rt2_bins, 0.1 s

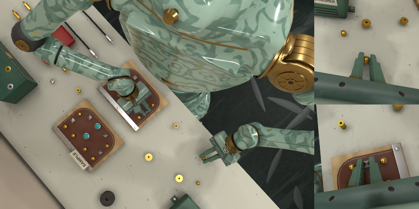R 251 -48 35, 21 52 -83, 93 -38 0, 13. L 313 228 29, 65 -41 -64, -53 -85 -1, 14. Base. Camera 309 36 1125, -9 -5 -99, -44 90 -1

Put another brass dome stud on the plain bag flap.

0 128 128 128 128 128 128 254 128 128 128 128 128 128 255 128 128 128
